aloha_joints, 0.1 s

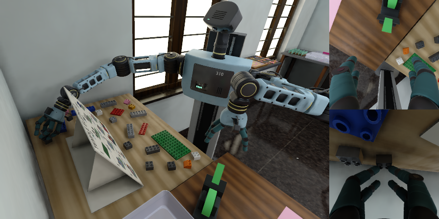R joints 72 68 -86 56 -78 28 76, 641 -589 44, 74 -8 -67, 10 99 0, 17, tips 19 -17 131, 19 17 131, -19 17 131, -19 -17 131. L joints 101 45 -83 108 -78 101 -14, 431 150 190, -1 0 -100, 19 -98 0, 112, tips 19 66 131, 19 -66 131, -19 -66 131, -19 66 131. Torso joints 556. Base. Camera 1004 140 624, -78 -33 -53, -43 90 8
[1.761, 0.781, -1.454, 1.892, -1.358, 1.765, -0.239, 1.00, 0.019, 0.066, 0.131, 0.019, -0.066, 0.131, -0.019, -0.066, 0.131, -0.019, 0.066, 0.131, 1.255, 1.188, -1.494, 0.976, -1.363, 0.490, 1.332, 0.15, 0.019, -0.017, 0.131, 0.019, 0.017, 0.131, -0.019, 0.017, 0.131, -0.019, -0.017, 0.131, 0.556, 0.000, 0.000, 0.000]

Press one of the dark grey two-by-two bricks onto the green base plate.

[1.761, 0.781, -1.454, 1.892, -1.358, 1.765, -0.239, 1.00, 0.019, 0.066, 0.131, 0.019, -0.066, 0.131, -0.019, -0.066, 0.131, -0.019, 0.066, 0.131, 1.261, 1.301, -1.536, 1.163, -1.471, 0.452, 1.482, 0.15, 0.019, -0.017, 0.131, 0.019, 0.016, 0.131, -0.019, 0.016, 0.131, -0.019, -0.016, 0.131, 0.556, 0.000, 0.000, 0.000]
